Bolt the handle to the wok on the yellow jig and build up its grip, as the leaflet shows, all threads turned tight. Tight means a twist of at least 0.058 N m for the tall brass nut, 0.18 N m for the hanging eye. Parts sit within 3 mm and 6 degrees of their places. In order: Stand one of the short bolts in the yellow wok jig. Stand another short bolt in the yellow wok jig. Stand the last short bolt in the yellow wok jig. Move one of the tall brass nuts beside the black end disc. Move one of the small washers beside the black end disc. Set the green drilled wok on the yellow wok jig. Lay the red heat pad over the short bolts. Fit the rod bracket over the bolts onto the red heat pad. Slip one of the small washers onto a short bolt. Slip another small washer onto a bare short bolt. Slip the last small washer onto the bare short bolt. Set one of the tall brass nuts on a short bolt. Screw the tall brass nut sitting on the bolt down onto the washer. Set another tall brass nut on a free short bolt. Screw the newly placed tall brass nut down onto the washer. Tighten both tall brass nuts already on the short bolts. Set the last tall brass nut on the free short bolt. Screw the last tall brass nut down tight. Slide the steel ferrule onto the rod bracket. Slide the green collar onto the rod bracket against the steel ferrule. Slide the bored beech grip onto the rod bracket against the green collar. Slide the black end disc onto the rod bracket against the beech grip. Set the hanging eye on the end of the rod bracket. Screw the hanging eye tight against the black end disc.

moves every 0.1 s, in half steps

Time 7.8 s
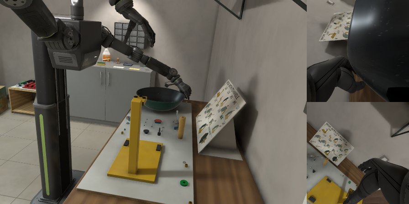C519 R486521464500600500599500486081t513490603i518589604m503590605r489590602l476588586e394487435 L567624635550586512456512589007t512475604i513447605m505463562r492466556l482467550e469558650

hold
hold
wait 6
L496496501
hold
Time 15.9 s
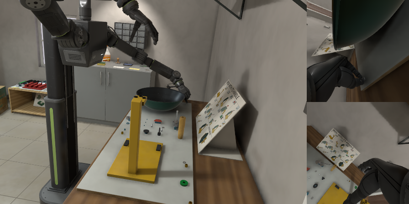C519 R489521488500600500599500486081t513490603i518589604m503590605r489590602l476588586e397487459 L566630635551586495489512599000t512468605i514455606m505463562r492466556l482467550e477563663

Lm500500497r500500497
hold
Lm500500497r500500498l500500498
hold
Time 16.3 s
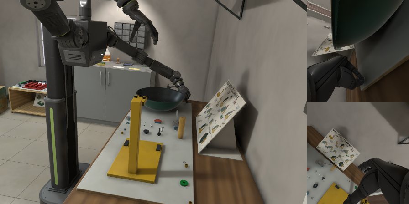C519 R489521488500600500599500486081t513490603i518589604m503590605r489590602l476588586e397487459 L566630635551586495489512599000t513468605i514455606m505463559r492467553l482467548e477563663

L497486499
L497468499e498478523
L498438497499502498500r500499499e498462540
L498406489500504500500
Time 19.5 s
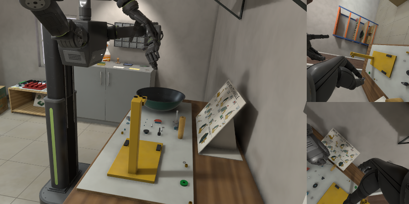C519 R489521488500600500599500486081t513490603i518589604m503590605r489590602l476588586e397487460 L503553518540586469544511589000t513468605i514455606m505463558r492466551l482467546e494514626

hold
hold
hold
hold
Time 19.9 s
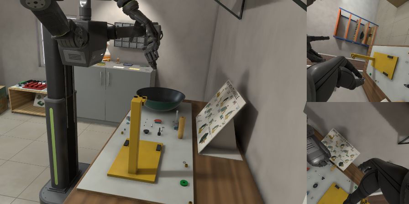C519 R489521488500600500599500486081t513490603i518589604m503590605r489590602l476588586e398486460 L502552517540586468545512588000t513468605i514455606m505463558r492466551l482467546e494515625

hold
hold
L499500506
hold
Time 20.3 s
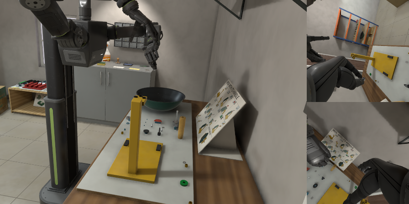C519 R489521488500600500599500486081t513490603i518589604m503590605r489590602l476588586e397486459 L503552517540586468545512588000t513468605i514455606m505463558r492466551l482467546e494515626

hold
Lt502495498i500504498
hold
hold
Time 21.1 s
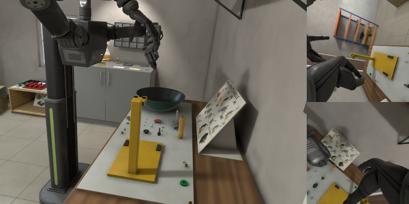C519 R489521488500600500599500486081t513490603i518589604m503590605r489590602l476588586e397486459 L503552517540586467545513588000t514468604i514454605m505463558r492466551l482467546e494515625

B500477500
B500468500
Lt500496499 B500459500
B500452500
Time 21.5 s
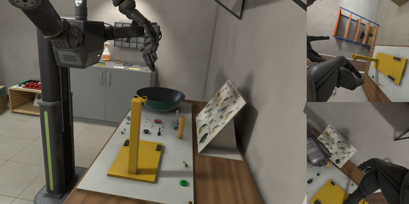C519 R487521476500600500599500486081t513490603i518589604m503590605r489590602l476588586e396487446 L501552505540586467545513588000t514468604i514454605m505463558r492466551l482467546e492515612

B500448501
B500444501
B500442500
B500442500
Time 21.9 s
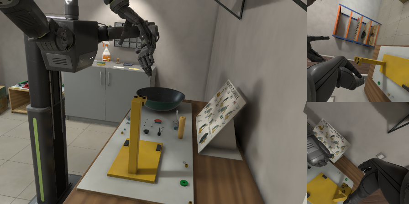C519 R484521452500600500599500486081t513490603i518589604m503590605r489590602l476588586e392487423 L497552481540586468545512589000t513468604i514454605m505463558r492466551l482467546e489515589

B499443500
B499445500
L497498507500500500500 B500450500
B500457500
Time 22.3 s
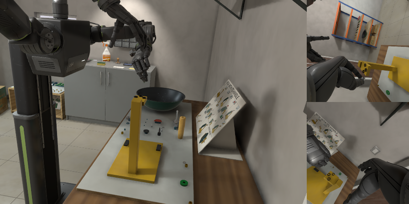C519 R480521426500600501599500486081t513490603i518589604m503590605r489590602l476588586e389486400 L493552455540586468545512589000t513468604i514454605m505463558r492466551l482467546e485515566

B500464501
B500472501
B500481500
B500491499
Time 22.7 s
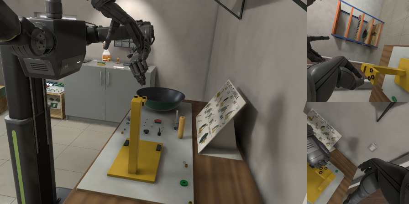C519 R479521416500600500599500486081t513490603i518589604m503590605r489590602l476588586e387486388 L492552445540586468545512589000t513468604i514454605m505463558r492466551l482467546e483515555

hold
hold
Lt499495499i501504499
hold
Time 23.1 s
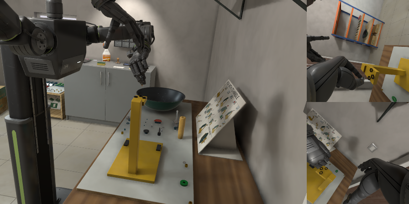C519 R478521416500600500599500486081t513490603i518589604m503590605r489590602l476588586e387486387 L492552446540586468545512589000t513468604i514454605m505463558r492466551l482467546e483515554

hold
hold
hold
hold
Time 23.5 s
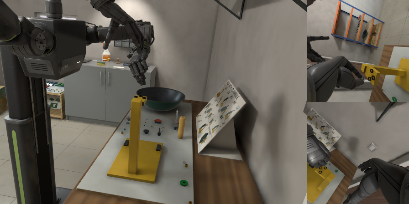C519 R478521415500600500599500486081t513490603i518589604m503590605r489590602l476588586e387486387 L492552445540586468545512589000t512467604i514454605m505463558r492466551l482467546e483515553

hold
hold
hold
L496506493
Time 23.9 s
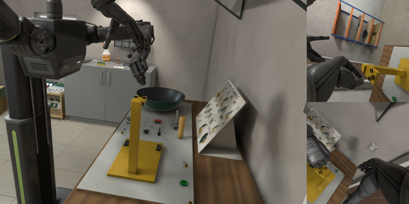C519 R478521415500600500599500486081t513490603i518589604m503590605r489590602l476588586e387486387 L492552445540586468545512589000t512467604i514454605m505463558r492466551l482467546e483515553

L495514489
L496524491
L497528495
L498522501
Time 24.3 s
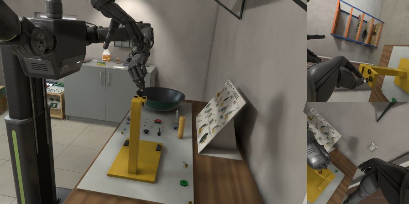C519 R478521415500600500599500486081t513490603i518589604m503590605r489590602l476588586e387486387 L492556443540586468545512589000t512467604i514454605m505463558r492466551l482467546e483516551

Lt501496499
hold
hold
hold
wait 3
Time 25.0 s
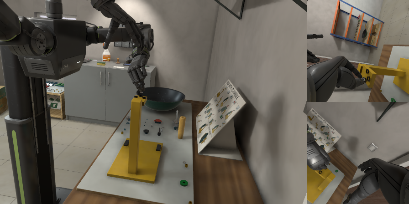C519 R478521416500600500599500486081t513490603i518589604m503590605r489590602l476588586e387486387 L492557443540586468545512589000t512468605i514454605m505463558r492466551l482467546e484517551

hold
L497502502502496499500
L495504503502492499500
L495506503501490497500
L495506503501488497500t502496498i500504499
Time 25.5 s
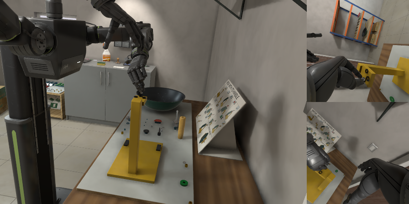C519 R478521416500600500599500486081t513490603i518589604m503590605r489590602l476588586e387486387 L492558444541586470542511590000t512468605i514454605m505463558r492466551l482467546e483516551

L495508503501488497500
L495508503500490500500
L495506503500494500500
L497506502500496500500
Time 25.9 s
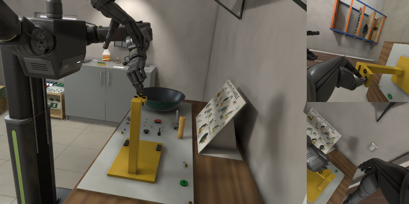C519 R478521416500600500599500486081t513490603i518589604m503590605r489590602l476588586e387486387 L491560444544586473536511593000t514468604i514454606m505463558r492466551l482467546e483516551

L497506502500492500500e498492494
L497504502500490500500e498492494
L497502502500502500500
L498502504500514500500
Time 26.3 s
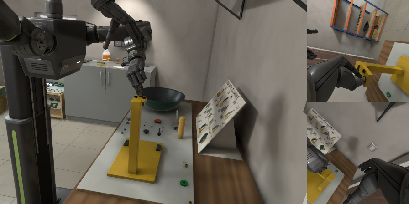C519 R478521416500600500599500486081t513490603i518589604m503590605r489590602l476588586e387486387 L491560444545586474533511594000t513467604i514454606m505463558r492466551l482467546e483515550

L499502503500512500500
L499500503500500500500
hold
Lt500496499i501505498
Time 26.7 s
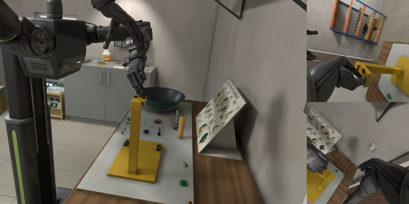C519 R478521416500600500599500486081t513490603i518589604m503590605r489590602l476588586e387486387 L491561444544586473536511593000t513467604i514454606m505463558r492466551l482467546e483515550

hold
hold
Lt500497499i500503499
Lt500499500i500501500
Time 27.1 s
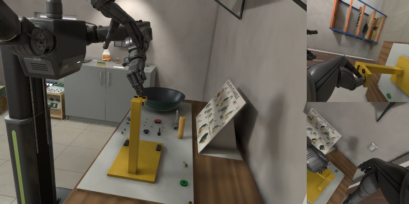C519 R478521416500600500599500486081t513490603i518589604m503590605r489590602l476588586e387486387 L491561444544586473536511593000t513468604i514454605m505463558r492466551l482467546e483515550

Lt500501500i500499500
Li500499500
Lt500502500i500498500
Lt501503500i500497500
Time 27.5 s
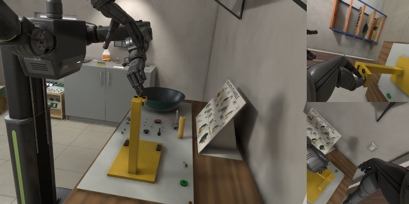C519 R478521416500600500599500486081t513490603i518589604m503590605r489590602l476588586e387486387 L491561444544586473536511593000t512469604i514453606m505463558r492466551l482467546e483515550

Lt500504500i499496500
Lt500503500i499495500m500500502r500500502l500500501
Lt500502500
Li500498500r500501502
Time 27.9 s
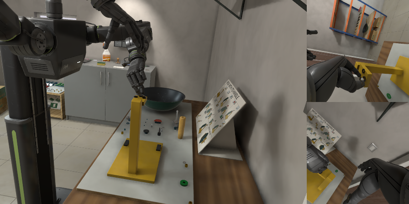C519 R478521416500600500599500486081t513490603i518589604m503590605r489590602l476588586e387486387 L491561444544586473536511593004t513473604i513448605m505463559r492466553l482467547e483515550

Lt500501500m500500502r500500502l500500501
Ll501500501
Lm500500502r500500502l501500501
Ll500500501
Lm500500501l500500501
Lm500500501l500500501
hold
L498490504
L499472506502502503500
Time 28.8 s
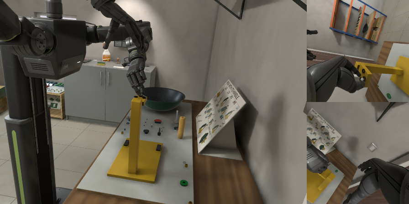C519 R478521416500600500599500486081t513490603i518589604m503590605r489590602l476588586e387486387 L491560444544586473536511593005t513473604i513447606m505463562r492466555l482467549e483515550

L502462513507508510500
L508460523512514518500
L515464541516520528500
L521468560519524533500
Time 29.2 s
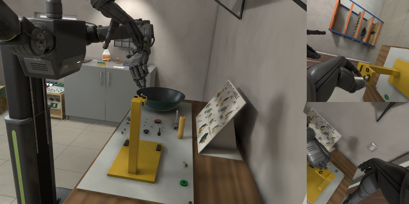C519 R478521415500600500599500486081t513490603i518589604m503590605r489590602l476588586e387486387 L492555446537590476540508591005t513473604i513447606m505463562r492466555l482467549e483514552

L522470569519526536500e504520517
L518472563518526534500e502514503
L512474547517524529500e501512487
L506480530513518523500e502508477
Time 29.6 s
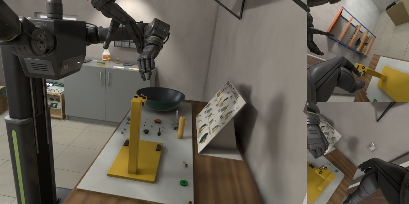C519 R479521416500600500599500486081t513490603i518589604m503590605r489590602l476588586e387487387 L495550457513598483552508585005t513473604i513447606m505463562r492466555l482467549e484517554

L502488518510512515500
hold
hold
hold
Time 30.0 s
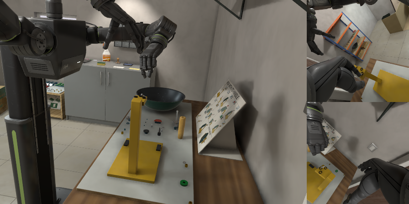C519 R478521415500600500599500486081t513490603i518589604m503590605r489590602l476588586e387487387 L496549459506599487556508582005t513473604i513447606m505463562r492466555l482467549e484517552

hold
hold
B500499500
B500492500
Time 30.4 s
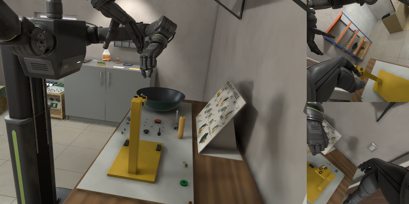C519 R478521416500600500599500486081t513490603i518589604m503590605r489590602l476588586e387487387 L496549459506599487556508582005t513473604i513447606m505463562r492466555l482467549e484517552

B500479500
B499466499
B499457499
B499455499
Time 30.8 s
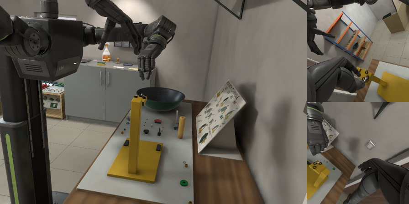C519 R477521407500600500599500486081t513490603i518589604m503590605r489590602l476588586e385487374 L494549451505599486556508582005t513473604i513447606m505463562r492466555l482467549e482517539

B500460499
L500498507 B500471499
B500486500
hold
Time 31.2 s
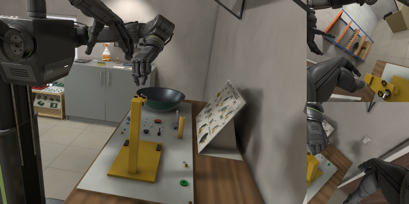C519 R474522388500600501599500485081t513490603i518589604m503590605r489590602l476588586e383486362 L491549432506599487557507582005t513473604i513447606m505463562r492466555l482467549e480517527

hold
hold
hold
hold
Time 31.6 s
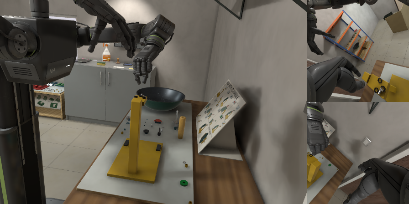C519 R474521391500600500599500486081t513490603i518589604m503590605r489590602l476588586e383487362 L492549435506599486556508582005t513473604i513447606m505463562r492466555l482467549e480517526

hold
hold
hold
hold
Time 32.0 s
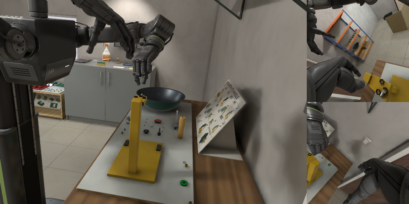C519 R474521390500600500599500485081t513490603i518589604m503590605r489590602l476588586e383486362 L492549434506599487556508582005t513473604i513447606m505463562r492466555l482467549e480517526

hold
hold
hold
L504498507502504503500t500502501i500499500
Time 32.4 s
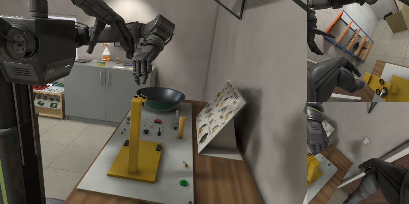C519 R474521390500600500599500485081t513490603i518589604m503590605r489590602l476588586e383487362 L492549434506599487556508582005t513473604i513447606m505463562r492466555l482467549e480517526

L510500515506508508500
L516510528509514518500t500501500e499506477
L517520537513518523500e498504472
L511528538514518524500e498500472
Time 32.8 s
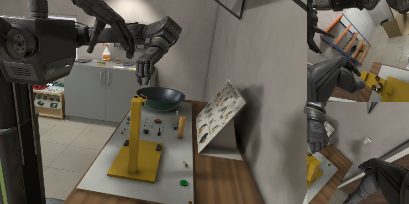C519 R474521390500600500599500485081t513490603i518589604m503590605r489590602l476588586e383486362 L493550436499600490560508579007t513475605i513447606m505463562r492466555l482467549e480518524

L501532533514516522500e496494476
L496534522510510515500e496494486
L496536515
L497526507
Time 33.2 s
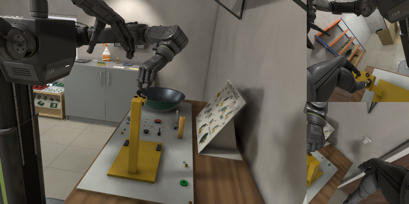C519 R474521390500600500599500485081t513490603i518589604m503590605r489590602l476588586e383486362 L494556442486599498566510575007t513475604i513447606m505463562r492466555l482467549e479517521

hold
hold
hold
hold
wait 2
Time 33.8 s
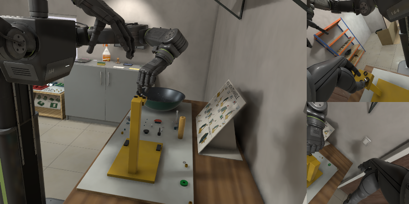C519 R474521390500600500599500485081t513490603i518589604m503590605r489590602l476588586e383486362 L494558442486599499566510575007t513475604i513447606m505463562r492466555l482467549e479518521

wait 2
Lt500501500i499498500
Lt500508502i499489502
Lt500521502i499477501
Lt500530500i500470499
Lt500528497i500475496
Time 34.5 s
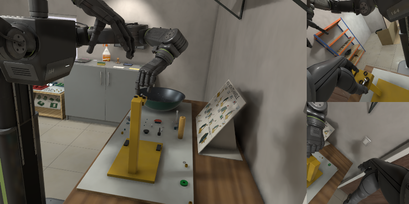C519 R474521390500600500599500485081t513490603i518589604m503590605r489590602l476588586e383486362 L494558442486599499566510575028t512488607i512431607m505463562r492466555l482467549e479518521

Li501486497
hold
hold
hold
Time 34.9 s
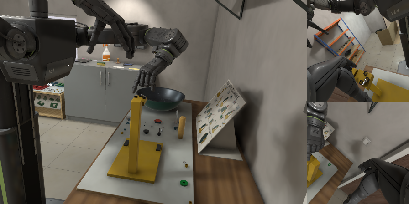C519 R474521390500600500599500485081t513490603i518589604m503590605r489590602l476588586e383486362 L494558442486599499566510575060t512510603i513411604m505463562r492466555l482467549e479518521

hold
L507494503503494501500t500492500i499505501
L513492501507488503500t501488497i500511498
L512498499513480506500t500485491i500511496
L503510501518474509500t500487487i500511488
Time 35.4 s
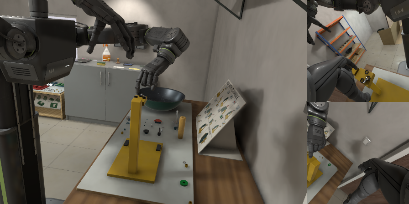C519 R474521390500600500599500485081t513490603i518589604m503590605r489590602l476588586e383486362 L495557442485599500562509578046t513501603i513420604m505463562r492466555l482467549e479518520

L492520503521470510500t500489490i500510489
L488524503519470511500t501489494i501510491
L489520502516474509500t501489498i501510497
L494512502512480507500t501489499i501509499
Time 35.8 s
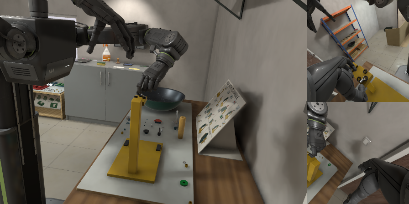C519 R474521390500600500599500485081t513490603i518589604m503590605r489590602l476588586e383486362 L494561442477597509547502588023t514484591i513435591m505463562r492466555l482467549e479518520

Lt501491500i501512500
Li501505500
Li501505500
Lt499504500
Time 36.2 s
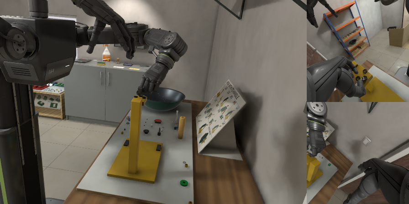C519 R474521390500600500599500485081t513490603i518589604m503590605r489590602l476588586e383486362 L494562442475596511542500591009t515476591i515444592m505463562r492466555l482467549e479518520

Lt499505499i500504499m500500498r500500498l500500499
Lt500500499i500501500m499500500r499500500l500500501
Lt501497500m500500501r500500501
Lm500500501r500500501
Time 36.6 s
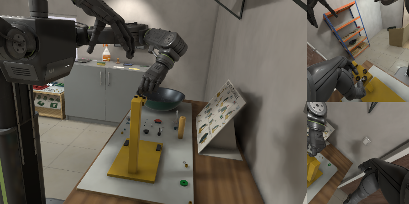C519 R474521390500600500599500485081t513490603i518589604m503590605r489590602l476588586e383486362 L494562442476596511542500591010t514477590i515447591m505463562r491466555l482467550e479518520

Lt500500499i500502500l501500500
Lt500499499i500503499m500500498r500500498l501500498
Lt499500500i500501500m500499500r500500499l501500500
Lt500498500i500502499m500500499r500500499l500500499
Lt500499501i500498501m500500501r500500501l500500501
hold
L498502504
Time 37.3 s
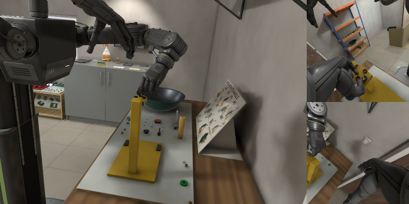C519 R474521390500600500599500485081t513490603i518589604m503590605r489590602l476588586e383486362 L494562442476596511542500591007t514475591i515447592m505463562r492466555l482467550e479518520

L498508504501500502500
L498512504501498502500e499502496
L499514503
L499512503
